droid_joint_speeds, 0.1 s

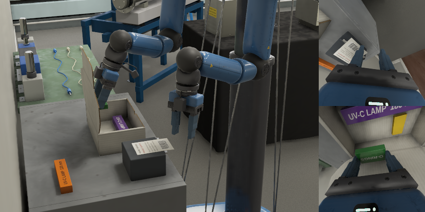R joints -21 4 106 -15 -92 37, 517 -115 1024, 38 -14 -91, 34 94 0, 73. L joints 5 -3 117 -2 -106 16, 433 253 1020, 13 5 -99, -36 93 0, 45. Torso joints 845. Base. Camera 1271 1284 1701, -54 -74 -41, -80 60 -2

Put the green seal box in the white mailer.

[0.01, -0.08, -0.36, 0.00, 0.42, 0.10, 0.24, 0.00, 0.00, 0.00, 0.00, 0.00, 0.00, 0.52, 0.000, 0.000, 0.000, 0.00]
